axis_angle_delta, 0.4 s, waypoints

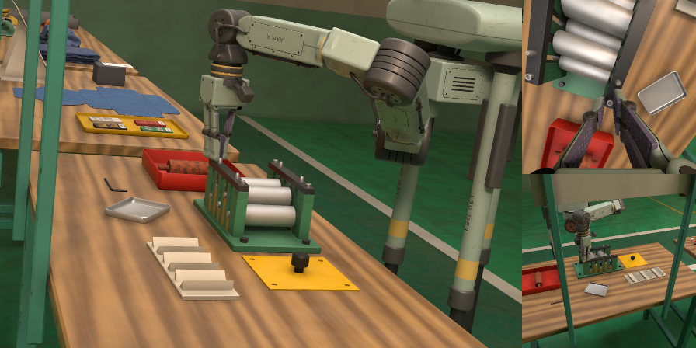R 624 -42 131, 0 1 -100, 97 26 0, 14. Base. Camera 1220 1562 474, -39 -90 -22, -92 37 13

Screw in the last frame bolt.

position: 0.0 0.0 0.0; rotation: -0.01 0.00 -1.00 18.2; gripper: 0.7
base: 0.0 0.0 0.0
